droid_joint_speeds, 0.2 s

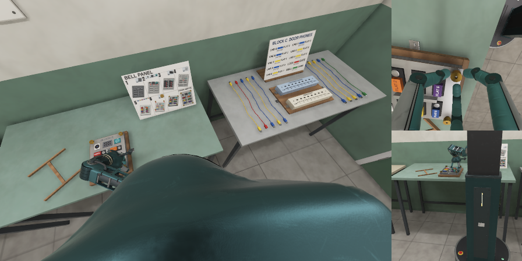R joints -53 21 75 -37 -83 -108, 395 309 916, -1 0 -100, -95 31 1, 31, tips 0 -24 152, 21 12 152, -20 12 152. Torso joints 831. Base. Head -17 62. Camera 91 -19 1707, 45 -14 -88, -30 -96 0

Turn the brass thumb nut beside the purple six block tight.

[0.22, -0.35, 0.50, 0.91, 1.05, -2.13, 0.79, 0.000, 0.000, 0.000, 0.000, 0.000, 0.000, 0.000, 0.000, 0.000, 0.000, 0.000, 0.000, 0.00, 0.00, 0.00]
